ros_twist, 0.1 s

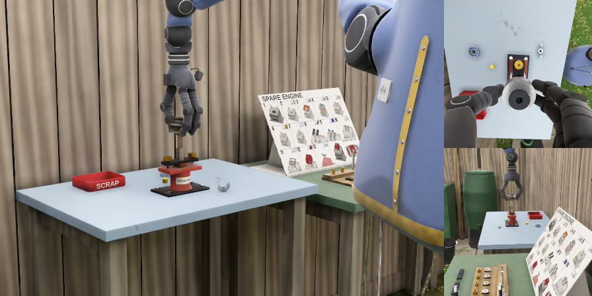R 395 -836 988, -1 1 -100, -43 90 1, 50, tips 0 -37 176, 15 36 178, -15 36 178. Base. Camera 773 1176 1322, -24 -95 -19, -97 24 1

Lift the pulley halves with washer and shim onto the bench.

twist: {linear: {x: -0.001, y: 0.000, z: 0.161}, angular: {x: 0.00, y: 0.00, z: 0.00}}
gripper: {position: 0.035}
thumb: {thumb_x: 0.000, thumb_y: 0.000, thumb_z: 0.000}
index: {index_x: 0.000, index_y: 0.000, index_z: 0.000}
middle: {middle_x: 0.000, middle_y: 0.000, middle_z: 0.000}
cmd_vel: {linear: {x: 0.000, y: 0.000}, angular: {z: 0.00}}
